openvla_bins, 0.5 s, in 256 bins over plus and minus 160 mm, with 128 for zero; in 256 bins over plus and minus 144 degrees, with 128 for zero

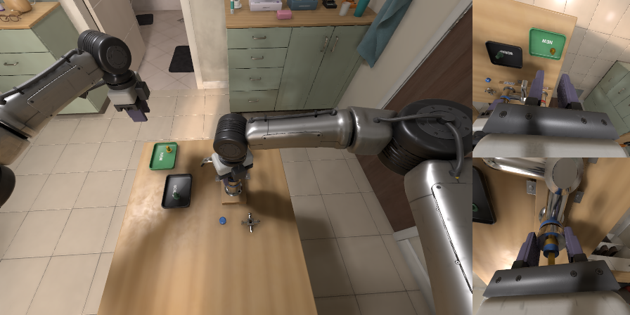R -10 51 539, 0 56 83, 91 -34 23, 44. L -280 -130 541, 0 55 83, -7 -83 55, 26. Base. Camera 586, 0 -56 -83

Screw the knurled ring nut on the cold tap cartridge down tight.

128 128 128 128 159 174 93 128 128 128 128 128 128 72 128 128 128
